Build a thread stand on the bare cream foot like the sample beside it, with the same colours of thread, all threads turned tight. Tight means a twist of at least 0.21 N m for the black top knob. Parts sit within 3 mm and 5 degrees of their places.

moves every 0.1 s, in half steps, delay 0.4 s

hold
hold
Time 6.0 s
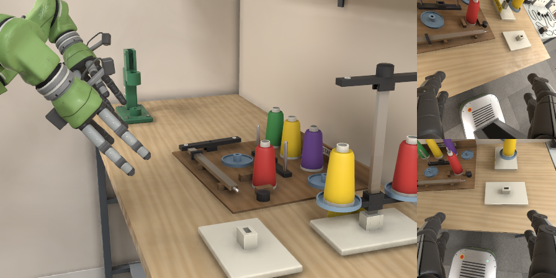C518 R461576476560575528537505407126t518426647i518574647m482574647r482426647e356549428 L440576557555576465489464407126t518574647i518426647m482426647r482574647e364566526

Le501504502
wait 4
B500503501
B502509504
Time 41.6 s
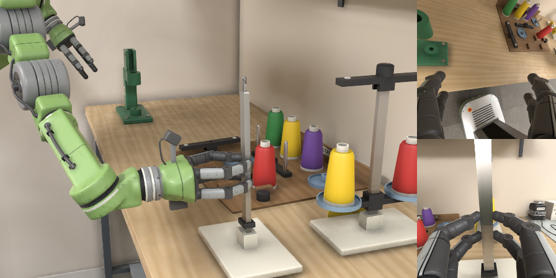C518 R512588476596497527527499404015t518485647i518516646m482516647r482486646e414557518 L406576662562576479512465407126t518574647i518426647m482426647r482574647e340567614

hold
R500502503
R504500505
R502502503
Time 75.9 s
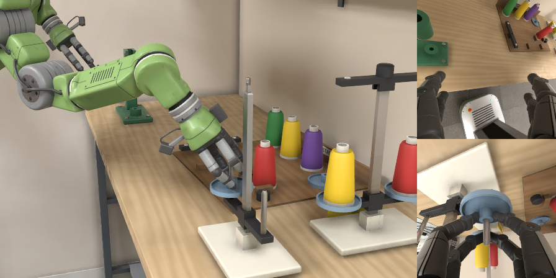C518 R511598493559581499502500600016t518484646i518516646m482506643r482494643e411562537 L406576662562576479512465407126t518574647i518426647m482426647r482574647e340567614

Rt500503499i500496499m500499500r500501500
Rt500499500i500501500m500501500r500499500
Rt500499500i500501500m500502500r500499500
Rt500498500i500502500m500502500r500498500
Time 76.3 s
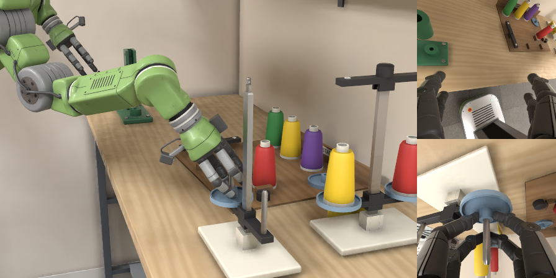C518 R511602493559580498502500600016t518484646i518516646m482506643r482494643e411563537 L406576662562576479512465407126t518574647i518426647m482426647r482574647e340567614

Rt500498500i500502500m500503500r500498500
Rt500494500i500505500m500508501r500492501
R496494501t500493500i500507500m500514502r500486502
R490476500m500514503r500486503
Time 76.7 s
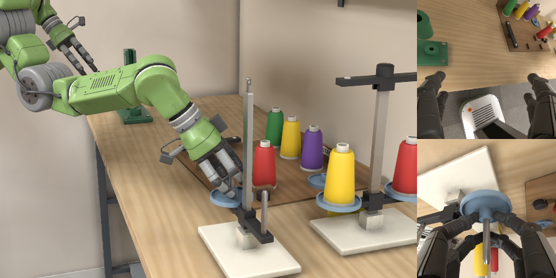C518 R511602493559580498502500600020t518482646i518518647m482508643r482492643e411563537 L406576662562576479512465407126t518574647i518426647m482426647r482574647e340567614

R484458502r500489502
R480444502m500506501
R483434507502502499500r500496501
R495426524504508502500
R512424543504514505500
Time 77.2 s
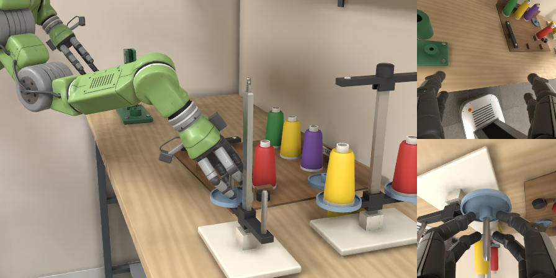C518 R511600493560580498502500600033t518475647i518524647m482519645r482481645e411562537 L406576662562576479512465407126t518574647i518426647m482426647r482574647e340567614

R537444562502518506500
R559470578503520508500
R570494583502522506500
R572508583500524503500
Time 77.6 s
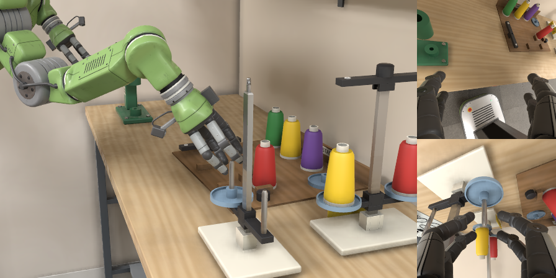C518 R508587495559580498505499600035t518474646i518526647m482525646r482475647e410559538 L406576662562576479512465407126t518574647i518426647m482426647r482574647e340567614

R570522583495524496500
R565530584489524488500
R561534584487514482500
R560534583492500479500
